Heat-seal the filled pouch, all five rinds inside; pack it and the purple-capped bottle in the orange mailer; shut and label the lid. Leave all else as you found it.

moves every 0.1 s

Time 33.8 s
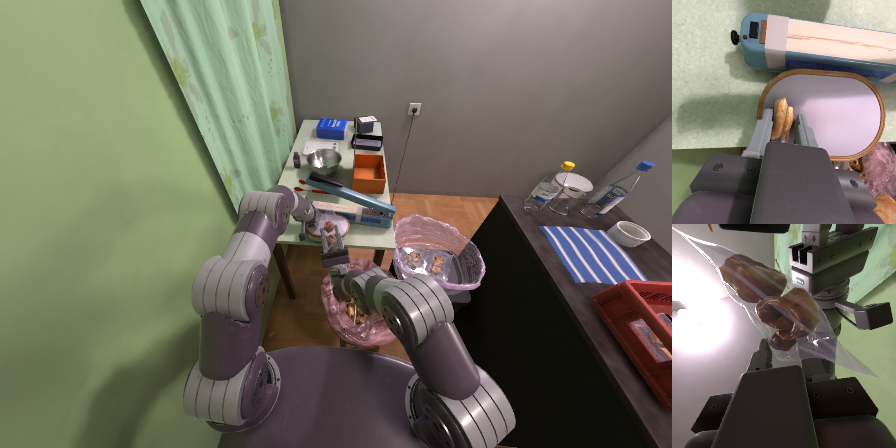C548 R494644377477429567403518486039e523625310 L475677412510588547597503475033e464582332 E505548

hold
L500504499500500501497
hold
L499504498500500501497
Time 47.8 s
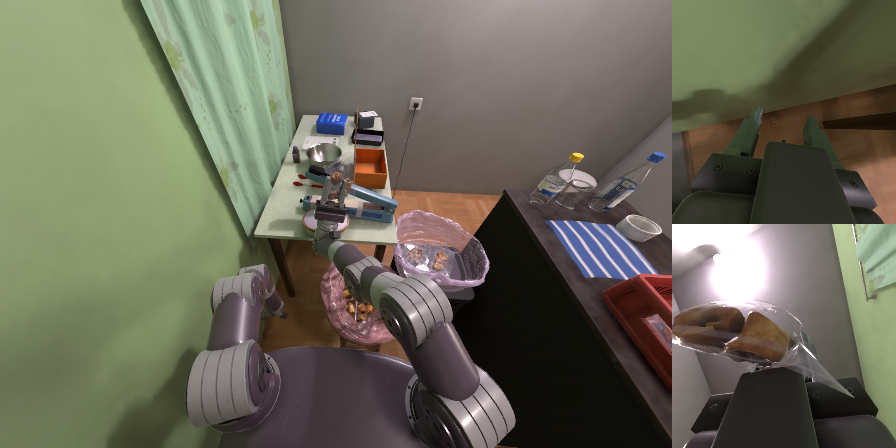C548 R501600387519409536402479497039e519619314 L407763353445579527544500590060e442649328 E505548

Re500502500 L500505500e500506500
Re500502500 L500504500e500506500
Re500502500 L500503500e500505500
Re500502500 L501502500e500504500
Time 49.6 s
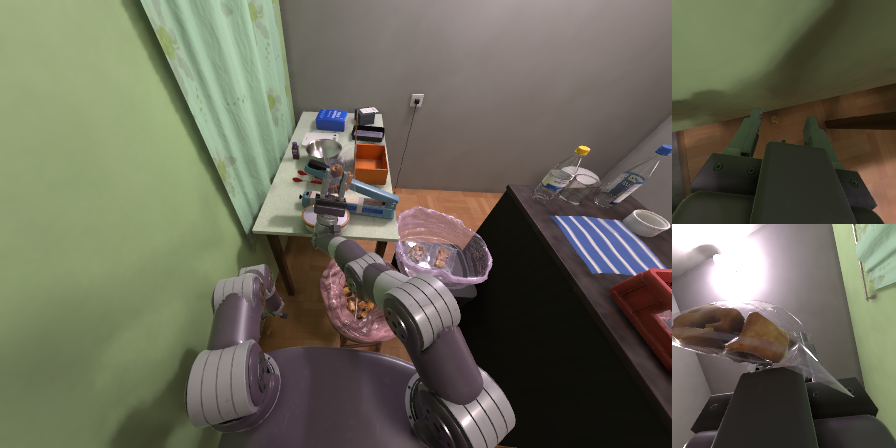C548 R501594387519409536402479497039e519614314 L407763353445579527544500590060e442649328 E505548

hold
hold
hold
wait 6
R501485497
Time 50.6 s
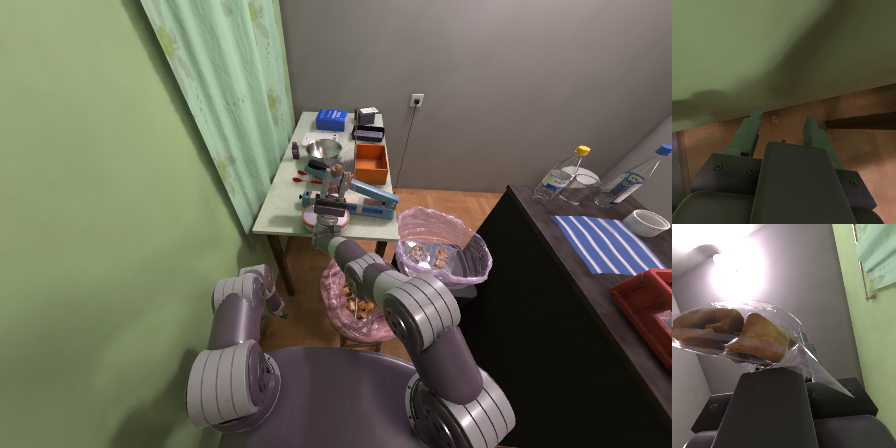C548 R501594387519409536402479497039e519614314 L407764353445579527544500590060e442649328 E505548

R501471495
R501463493
R500464493
R500465493
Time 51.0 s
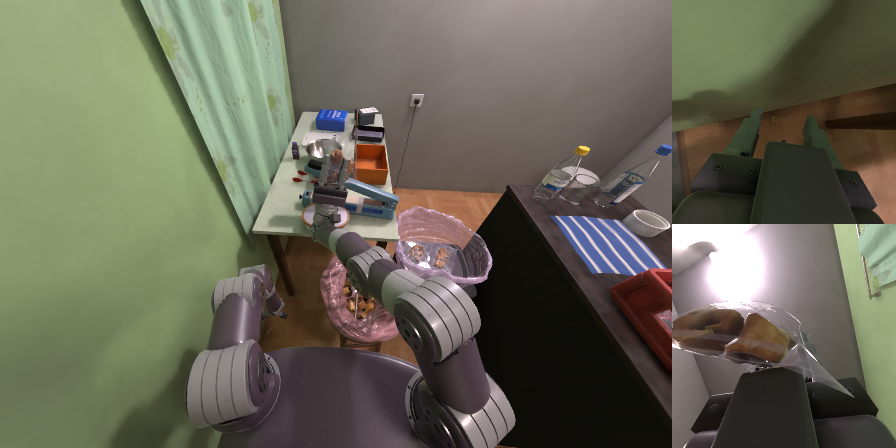C548 R501580385519409536402479497039e520604311 L407763353445579527544500590060e442649328 E505548

R501465493
R501464493
R501464494
R501465494
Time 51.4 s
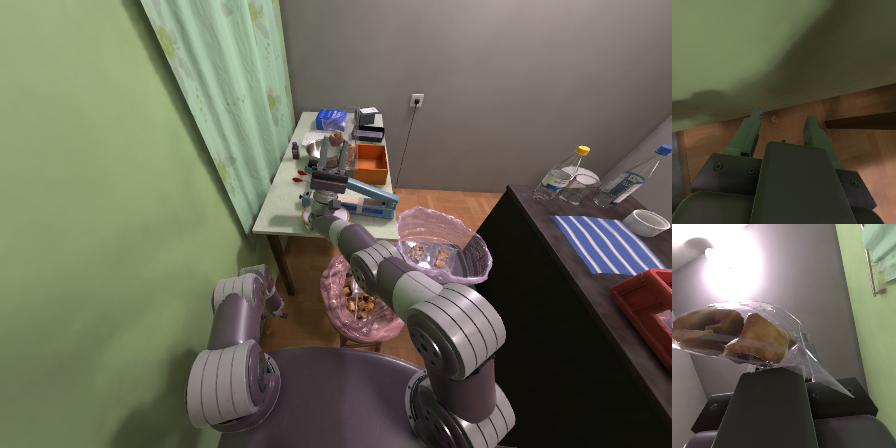C548 R501565383519409536402479497039e522595307 L407764353445579527544500590060e442649328 E505548

R501465494
R501465493
R500465493
R500465493
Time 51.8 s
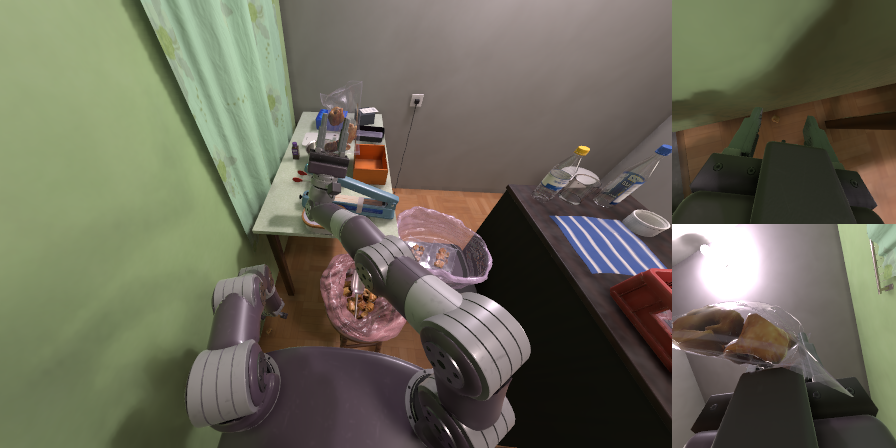C548 R500551381519409536402478497039e523586304 L407763353445579527544500590060e442649328 E505548

R501467494
R501478495
hold
R501499499
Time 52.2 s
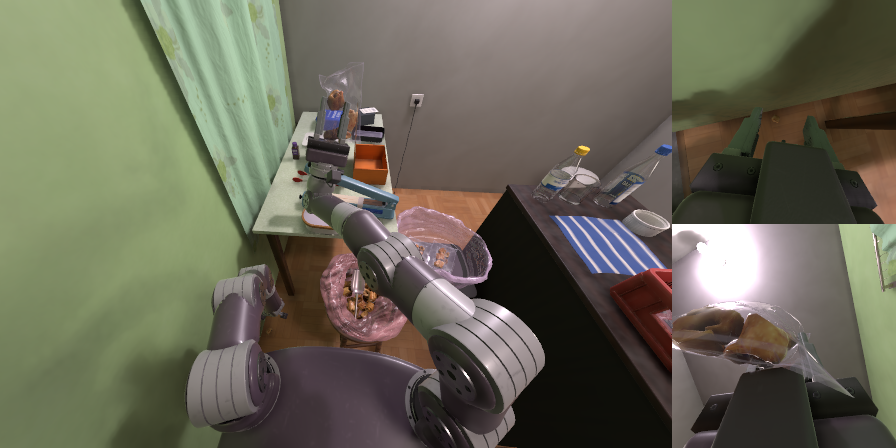C548 R500544379519409536402479497039e524581301 L407763353445579527544500590060e442649328 E505548

hold
hold
hold
R501500498
R501503498e500504501 L500502500e500504500
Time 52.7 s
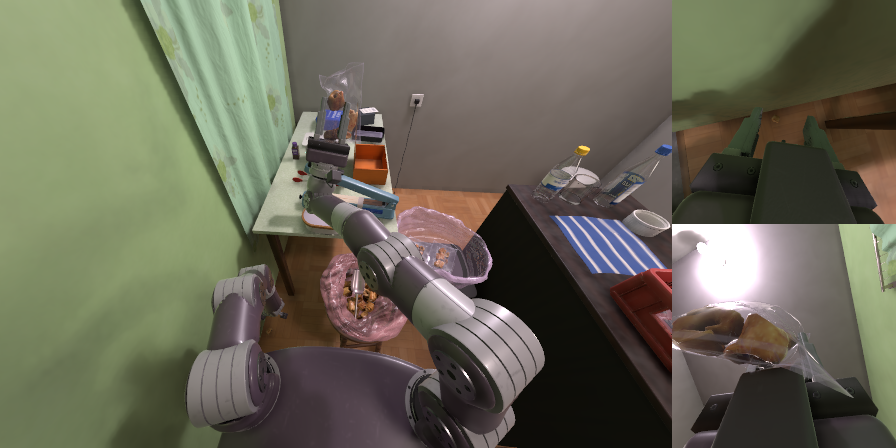C548 R500544379519409536402479497039e524581301 L407764353445579527544500590060e442649328 E505548

R501507499e500509501 L500507500e500509500
R501511499e500513501 L501511499e500513500
R501515499e500517501 L501515499e500516500
R501518498e500520501 L500518499e500520500
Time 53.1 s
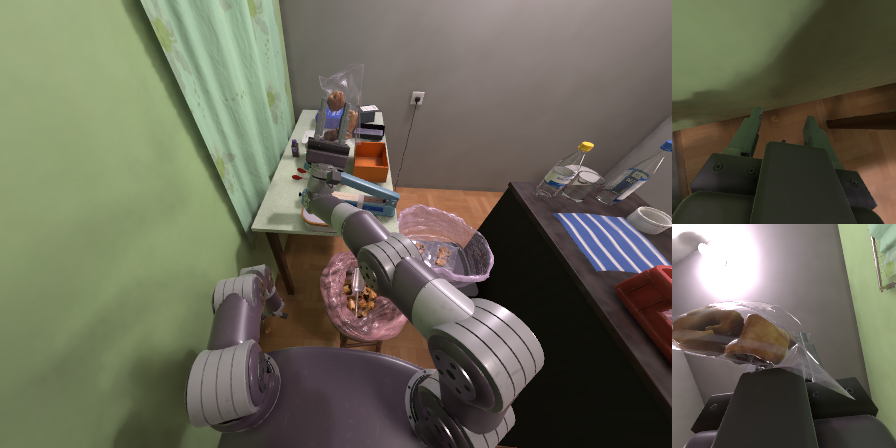C548 R500544379519409536402479497039e524582302 L407764353445579527544500590060e442650328 E505548

R501522499e500522501 L500522499e500524499
R501525499e499524501 L500525500e501527498
R501526499e500525501 L501526500e501528498
R501524498e500525501 L500523500e500525500
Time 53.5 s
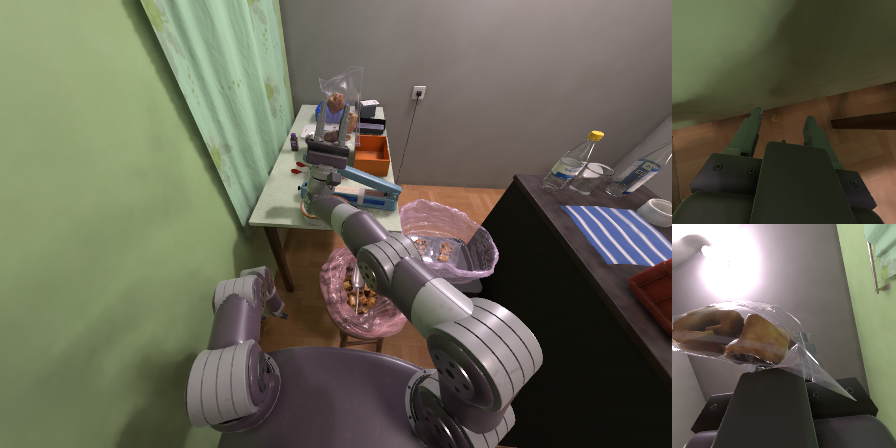C548 R500546380519409536402479497039e524582302 L407765353445579527544500590060e442651327 E505548

R502523498e500524500 L500522499e500524500
R502522498e500524500 L500522500e500523500
R501521499e500523501 L501521500e500523501
R501521499e499523501 L501521499e500522501
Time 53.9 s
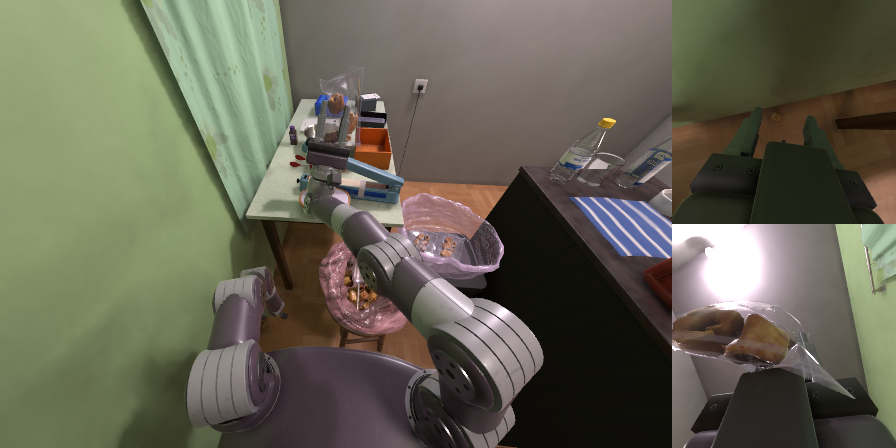C548 R500546379519409536402479497039e524582302 L407765353445579527544500590060e442651327 E505548

R501522499e500523501 L500521499e500523500
R501523499e500524501 L500522500e500524499
R501521499e500523500 L500521500e500523500
R501521498e500523500 L500521499e500523500
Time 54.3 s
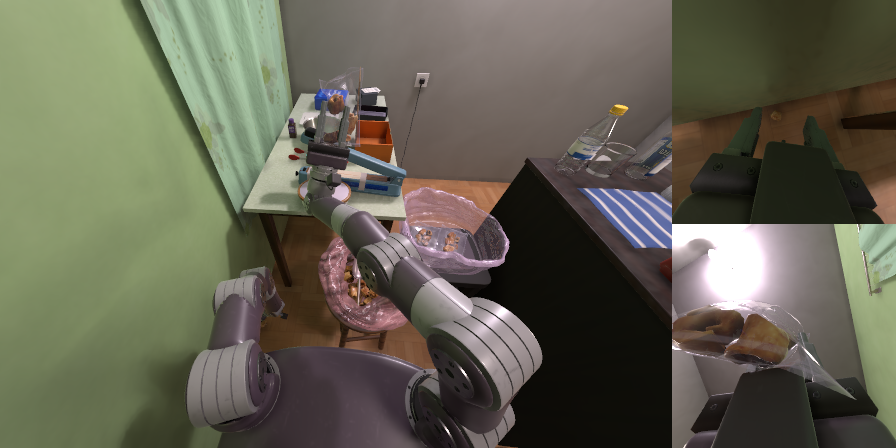C548 R500546380519409536402479497039e524582302 L407765353445579527544500590060e442651327 E505548

R501521498e500523500 L500522500e500523500
R501521499e500523501 L500521500e500523500
R501519499e500522501 L501519500e500521501
R501520499e500522501 L500520500e500521500
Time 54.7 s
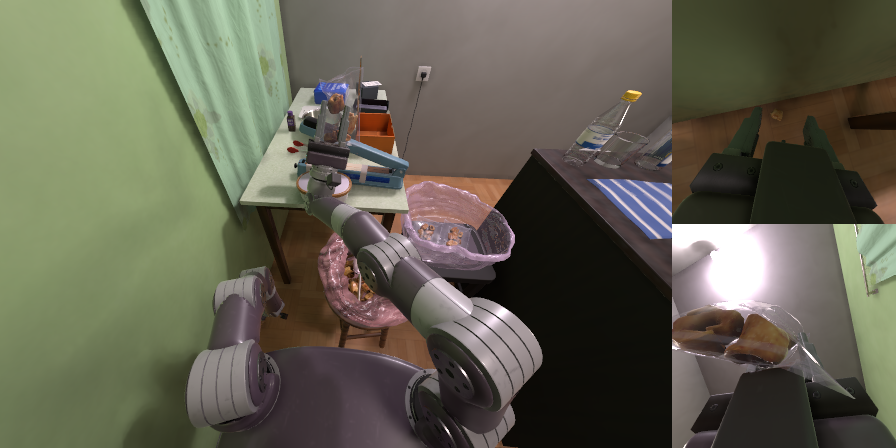C548 R500546380519409536402479497039e524582302 L407765353445579527544500590060e442651327 E505548

R501522498e500522501 L500521500e500523499
R501521499e500521501 L500520499e500522499
R501519499e500520500 L501519499e500520500
R501519499e500521501 L500519500e500521500
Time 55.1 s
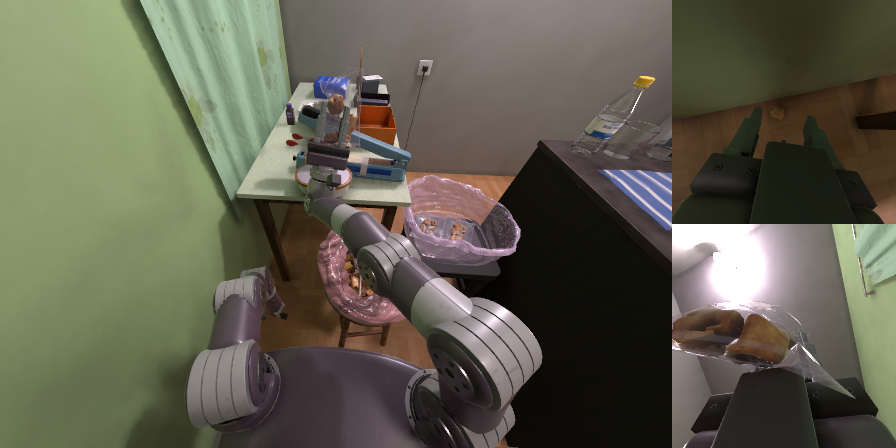C548 R500546380519409536402479497039e524582302 L407765353445579527544500590060e442652327 E505548

R501518499e500521500 L500518500e500520501
R501518499e500521500 L500518500e500520501
R501520498e500521500 L500520500e500521500
R501521498e500522500 L500521500e500522499
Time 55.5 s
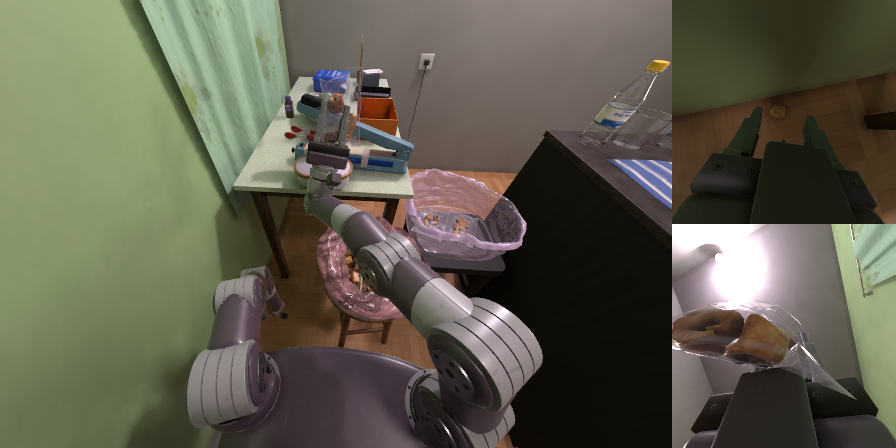C548 R500546380519409536402479497039e524582302 L407765354445579527544500590060e442651327 E505548

R501520499e500522501 L500520500e500521500
R501519499e500521501 L500519500e500520500
R501520499e500520501 L500519499e500520500
R501519499e500520500 L500518499e500520500
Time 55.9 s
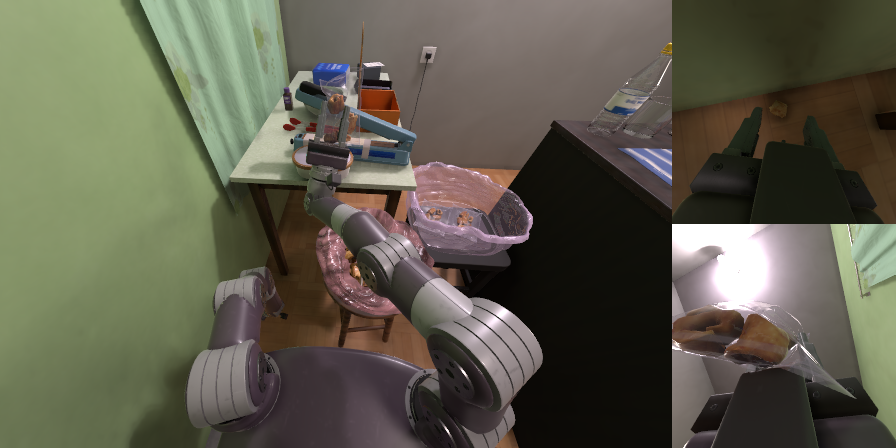C548 R500546379519409536402479497039e524582302 L407765353445579527544500590060e442651327 E505548

R501517499e500519500 L500517500e500518501
R501514499e500518500 L500514501e500515502
R501510499e500515500 L500510500e499511503
R501506499e500510500 L500506500e500507501
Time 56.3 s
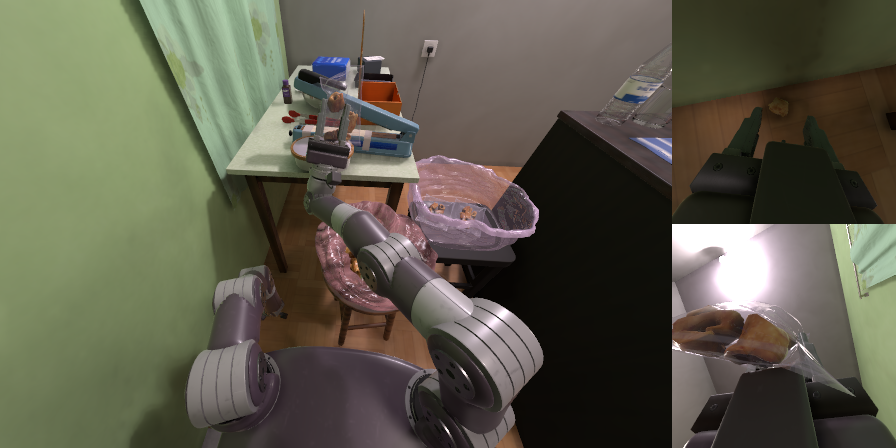C548 R500545380519409536402479497039e524582302 L407764353445579527544500590060e442650328 E505548

Re500505500 Le500504500
hold
hold
L494509499500506499500
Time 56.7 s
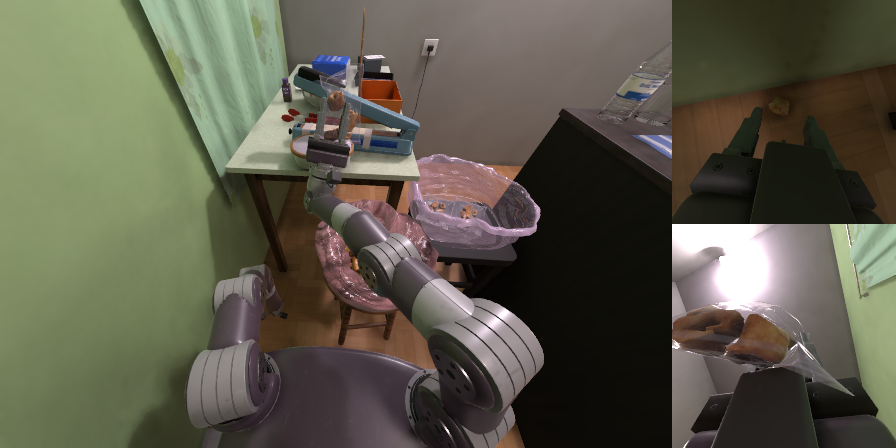C548 R500544380519409536402479497039e524582302 L407764354445579527544500590060e442650328 E505548

L489518499500510499500
R500500499 L491515498500508499500
hold
L500501499500501500497
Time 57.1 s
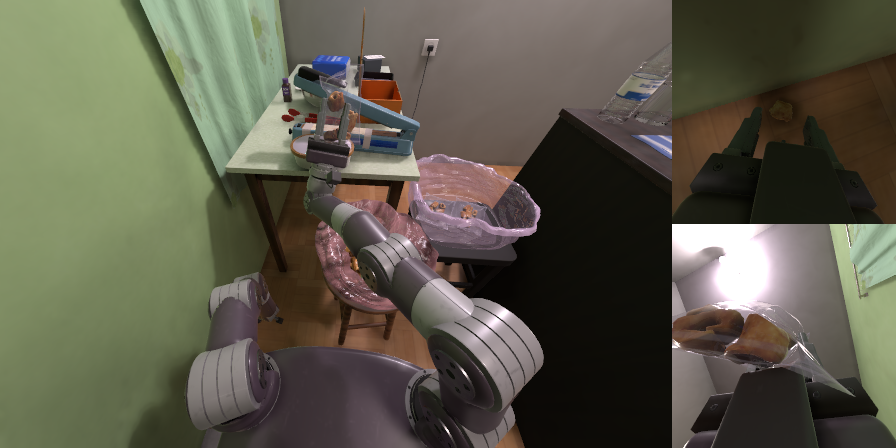C548 R500545380519409536402479497039e524582302 L404769353449580532553500585060e438655324 E505548

L497506500500502500496
L494512501500504500500
L493514502
L495512503
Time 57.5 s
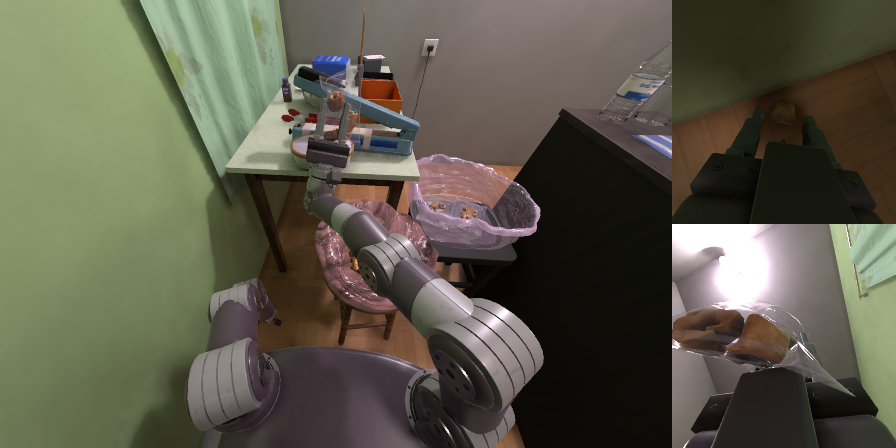C548 R500545380519409536402479497039e524582302 L402774354450580534556500583056e437660321 E505548

L495511503
L500499500
hold
hold
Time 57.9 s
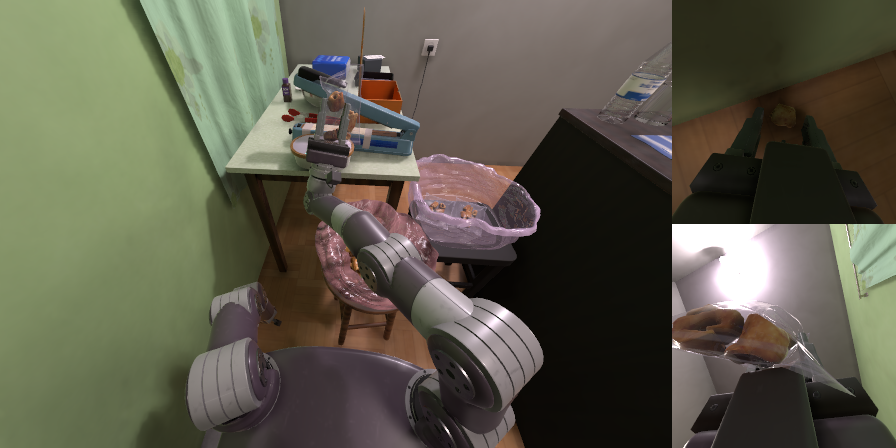C548 R500545380519409536402479497039e524582302 L401775354450580534556500583056e436661320 E505548

hold
hold
hold
R501501499 L500501500
R501506499e500507500 L500505500e500507500
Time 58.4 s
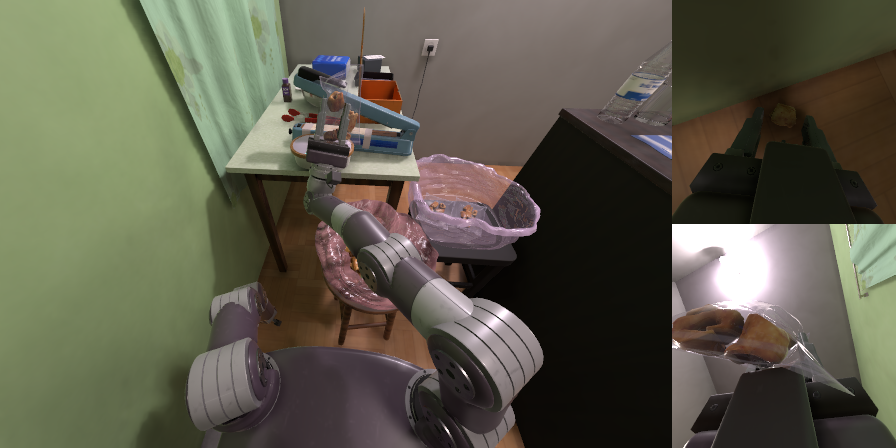C548 R500545380519409536402479497039e524582302 L401775354450580534556500583056e437662320 E505548

R501509499e500511500 L500508500e500510501
R501507499 L500507499e500508501
hold
hold
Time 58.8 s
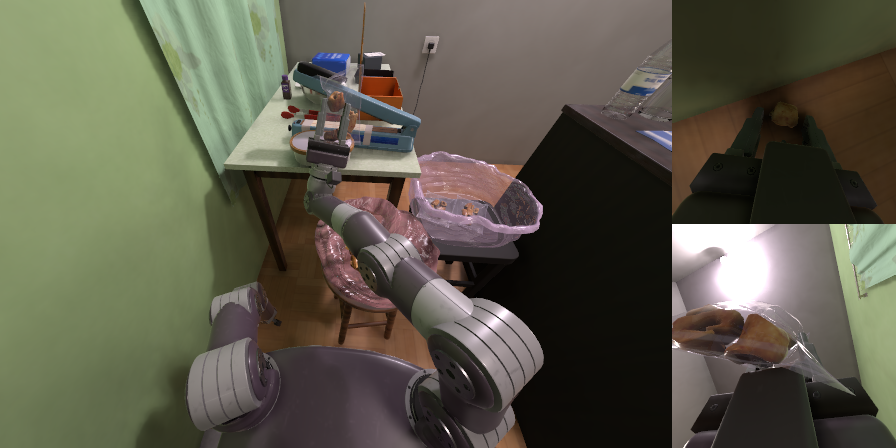C548 R500545380519409536402479497039e524582302 L401775354450580534556500583056e436662320 E505548

hold
hold
L499499501
L497499502500500500497
hold
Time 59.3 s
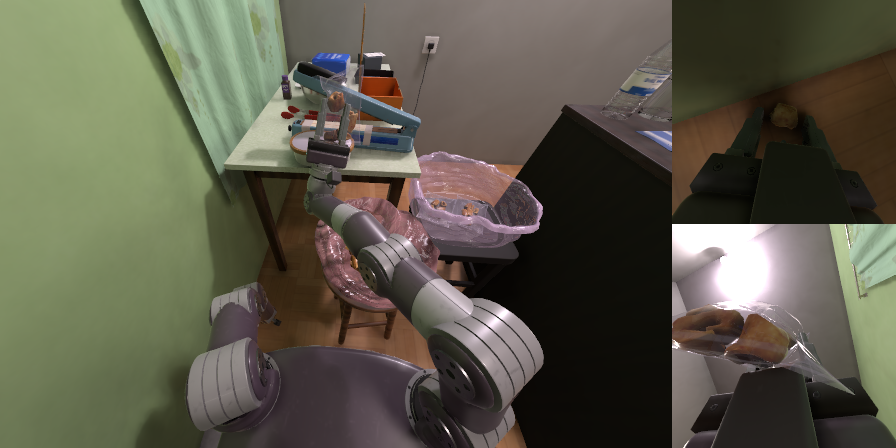C548 R500545380519409536402479497039e524582302 L401775354450580534556500583055e436662320 E505548

hold
L500498501500500500497
hold
L500498500500500500497
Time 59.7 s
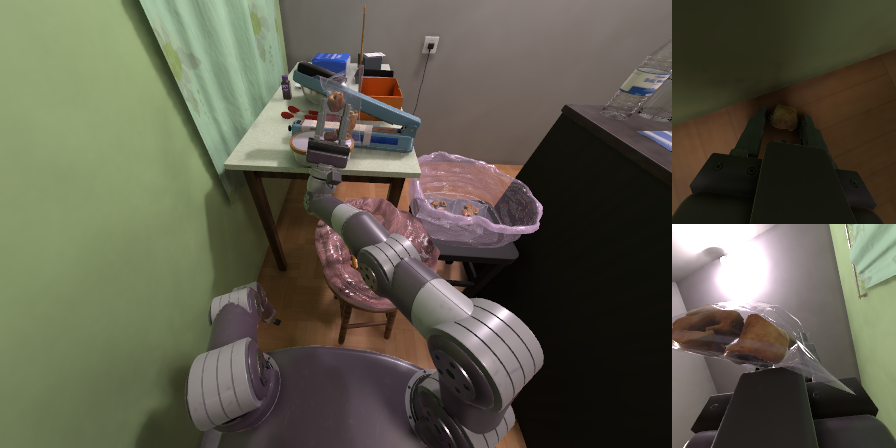C548 R500545380519409536402479497039e524582302 L401775355450580534556500583050e436662320 E505548

hold
L500499500500500501497
hold
L500499500501500500497
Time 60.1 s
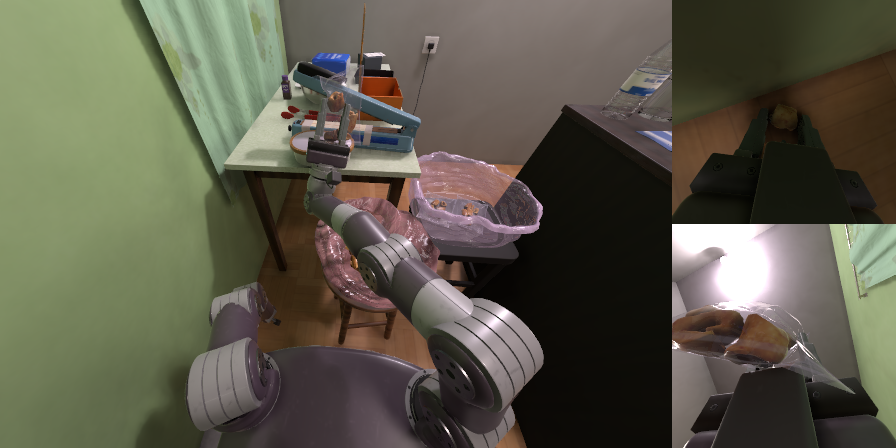C548 R500545380519409536402479497039e524583302 L401775355450580533556501583044e436662320 E505548

hold
L500499500500500500497
hold
hold
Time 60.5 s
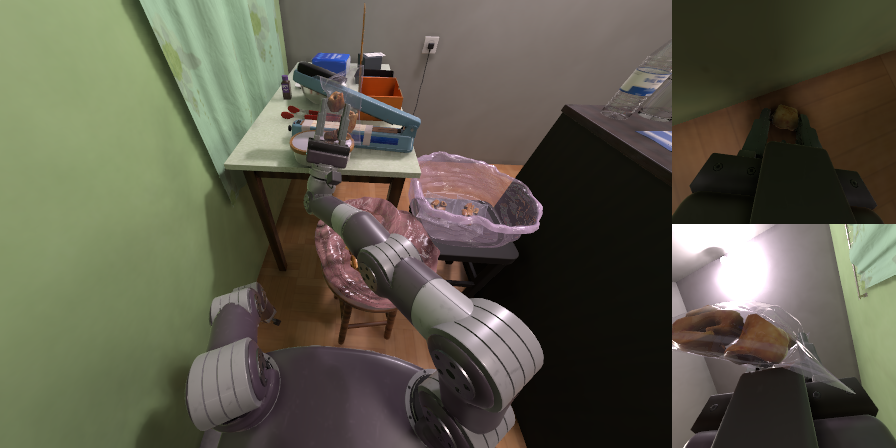C548 R500545380519409536402479497039e524583302 L401775355450580534556500583039e436662320 E505548

L500499500500500500497
hold
hold
hold
L504487497
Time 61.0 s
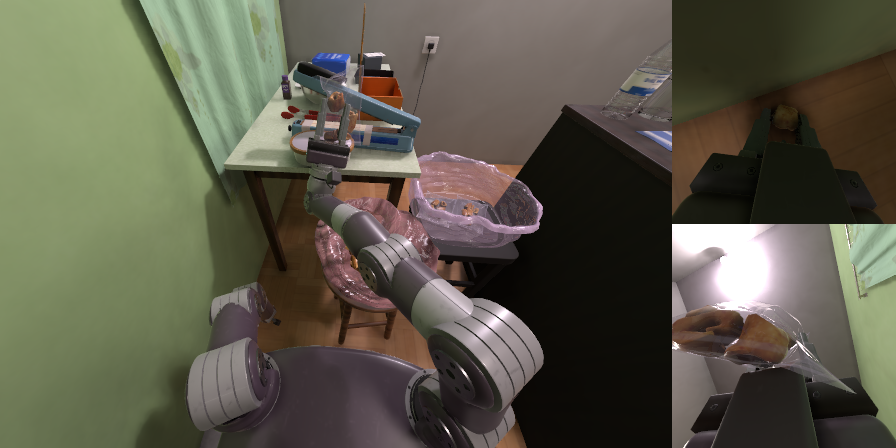C548 R500545380519409536402479497039e524583302 L401775354450580534556500583038e436662320 E505548

L508476495
L509470494
L509471493
L509471493
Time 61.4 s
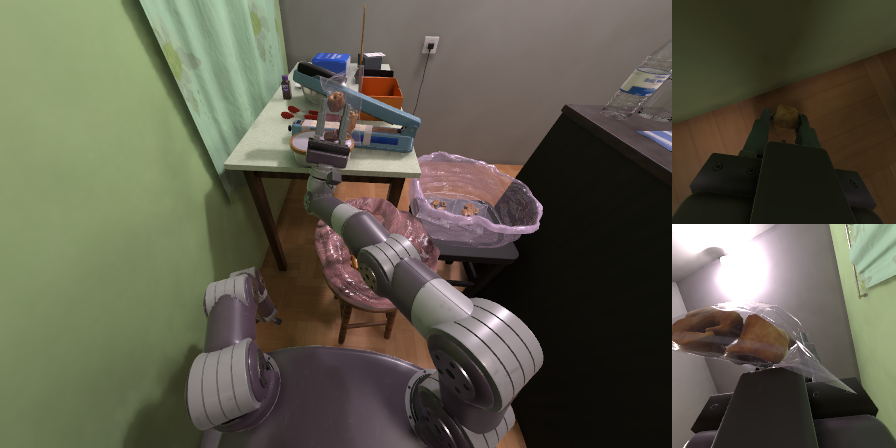C548 R500545380519409536402479497039e524583302 L405763352450580534556500583038e436650326 E505548

L508473494
L505482496
L502492499500500500500
hold
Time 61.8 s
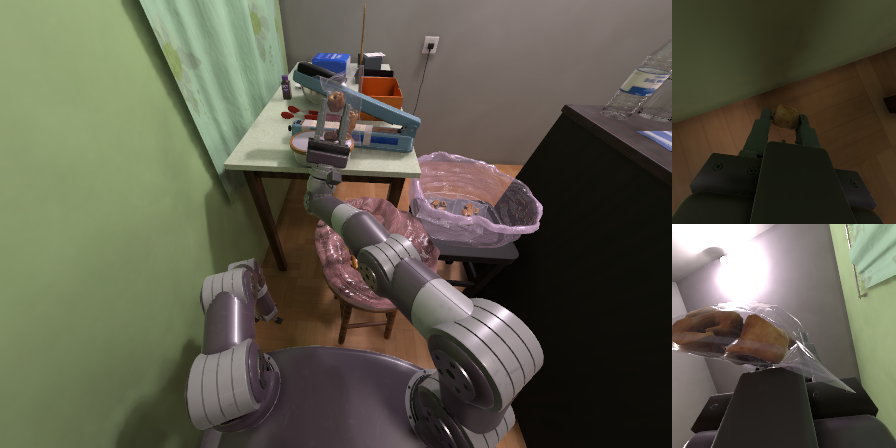C548 R500545380519409536402479497039e524583302 L407757351450580534556500583038e437642328 E505548

L500499500
hold
R501497499 L500497500
R501494499e500495501 L500494500e500495500
R501490499e500491501 L500490500e500491500
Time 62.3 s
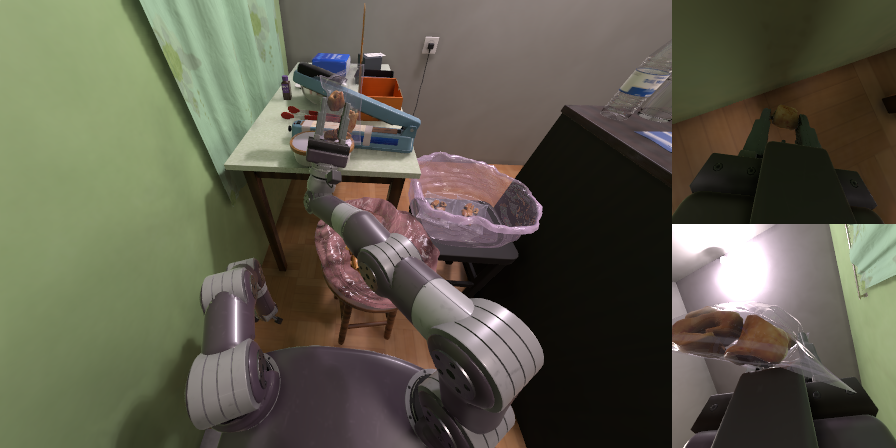C548 R500544380519409536402479497039e524583302 L407757351450580534556500583038e437643328 E505548

R501487499e500487501 L500486500e500488499
R500484499e500485501 L500484500e500485499
R500481499e500482500 L500481500e500482500
R501478499e500480500 L500478499e500479501
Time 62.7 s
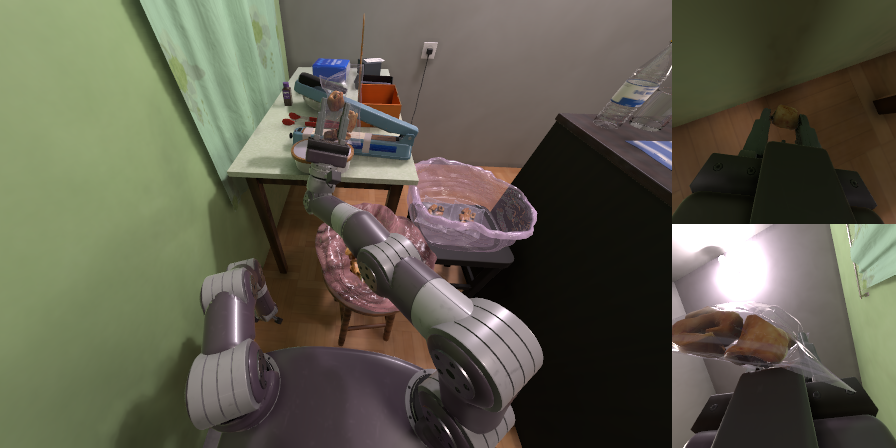C548 R500544380519409536402479497039e524583302 L407757350450580534556500583038e437643328 E505548

R501474499e500477500 L500473500e499475501
R501471499e500475500 L500471500e499472501
R501471498e500475500 L500472500e500473501
R501476498e500477500 L500476499e500477500
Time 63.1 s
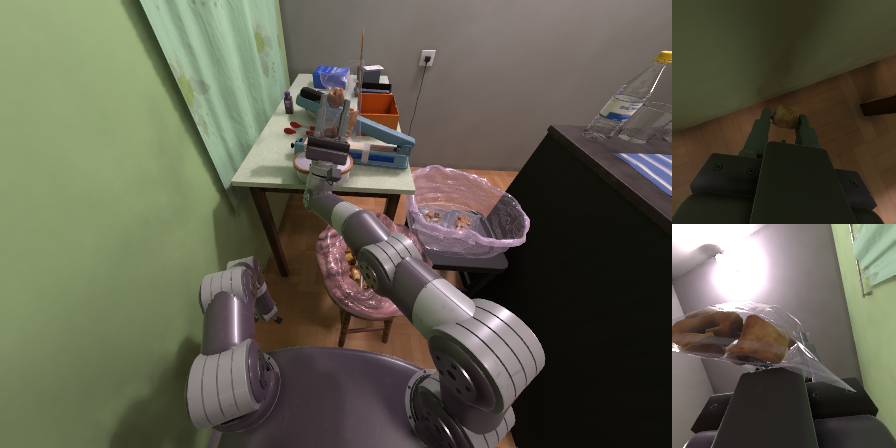C548 R500543380519409536402479497039e524583302 L406756351450580534556500583038e437642329 E505548

R501477499e500478500 L500476500e500478500
R501477499e500478501 L500477500e500478500
R501477499e500478501 L501477500e500478500
R501478499e500479500 L501477499e500478500
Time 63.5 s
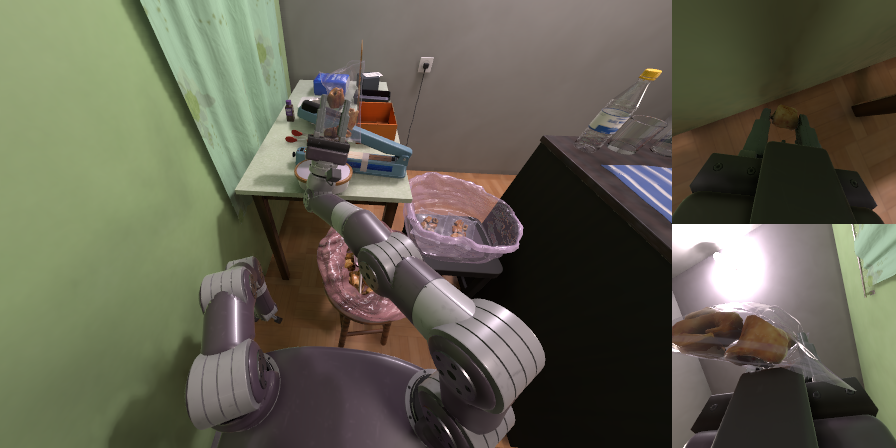C548 R500543380519409536402479497039e524583302 L407756351450580534556500583038e437642329 E505548

R501478499e500479500 L500478500e500479499
R501477499e500479500 L500477500e500479499
R501476499e500478500 L500476499e500477500
R501477498e500478500 L500477499e500478500
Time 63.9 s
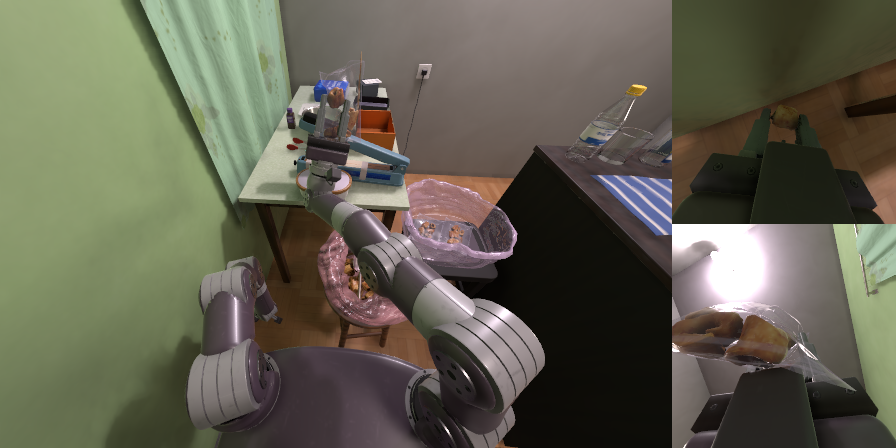C548 R500543380519409536402479497039e524583301 L407756350450580534556500583038e437641329 E505548

R501478498e500478500 L500478500e500479500
R501477499e500478501 L500477500e500478500
R501477499e500478501 L500476500e500478500
R501477499e500478500 L500476500e500477500
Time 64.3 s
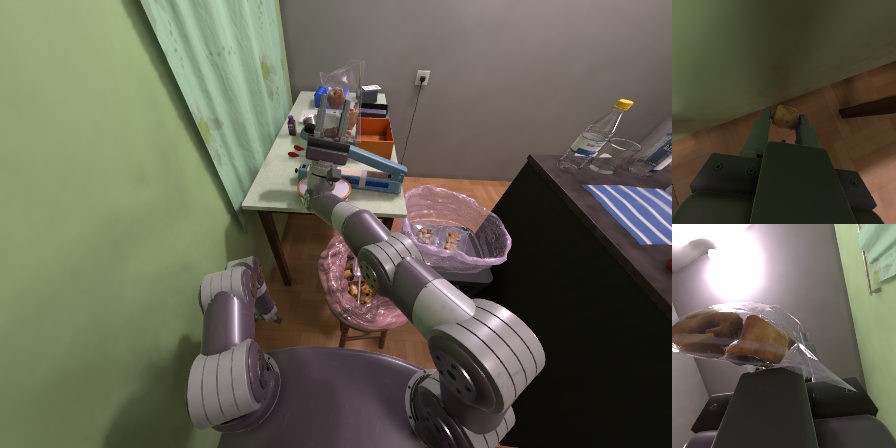C548 R500543380519409536402479497039e524583301 L406756351450580534556500583038e437642329 E505548

R501478499e500479500 L501477500e500478500
R501477499e500479500 L501478500e500479500
R501479499e500480500 L500479499e500480500
R501479498e500480500 L500478499e500480500
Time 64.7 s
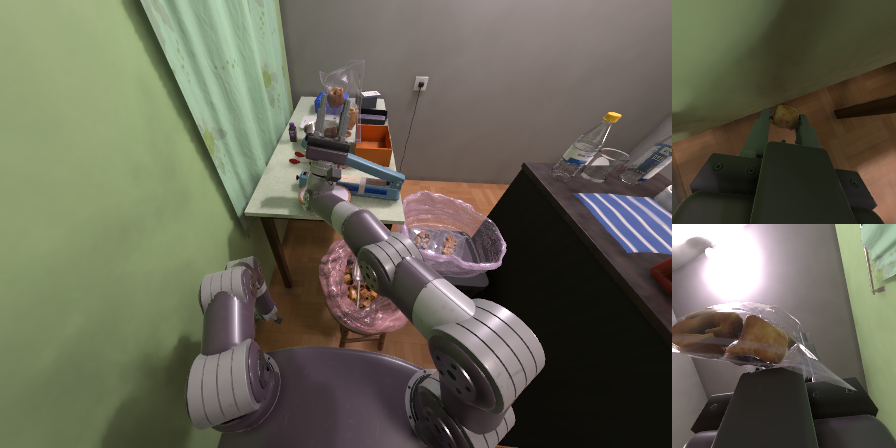C548 R500543380519409536402479497039e524582301 L407756350450580534556500583038e437641329 E505548

R501479498e500480500 L500478500e500480500
R501479499e500480501 L500479500e500481500
R501479499e500480501 L500480500e500481500
R501480499e500481500 L501480499e500481500
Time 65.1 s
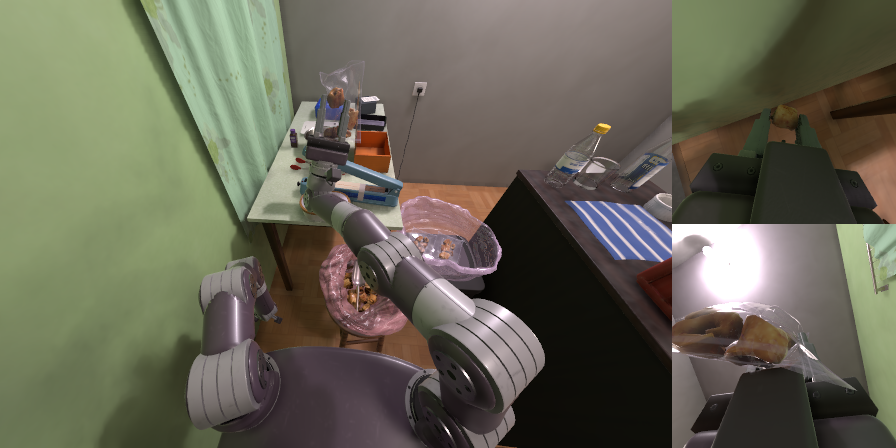C548 R500543380519409536402479497039e524582301 L407756351450580534556500583038e437641329 E505548

R501480498e500482500 L501480500e500481500
R501480498e500482500 L500480500e500481500
R501479499e500481500 L500479500e500480500
R501480499e500481501 L500479499e500481500
